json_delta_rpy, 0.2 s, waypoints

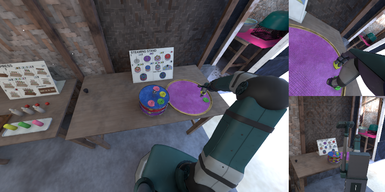R 673 -30 80, -1 0 -100, 100 -8 -1, 53, tips 15 12 125, 21 80 125, 4 81 125. Base. Head 24 53. Camera 8 203 709, 55 25 -80, 41 -91 0

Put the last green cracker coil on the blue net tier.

{"arm": {"position": {"x": 3.6, "y": -45.1, "z": -14.5}, "rotation": {"roll": -0.5, "pitch": -0.3, "yaw": -3.7}, "thumb": {"thumb_x": 0.0, "thumb_y": -0.1, "thumb_z": -0.1}, "index": {"index_x": -0.1, "index_y": -0.5, "index_z": -0.1}, "middle": {"middle_x": 0.0, "middle_y": -0.2, "middle_z": 0.0}}, "base": {"forward": 0.0, "left": 0.1, "turn_left": 0.0}}
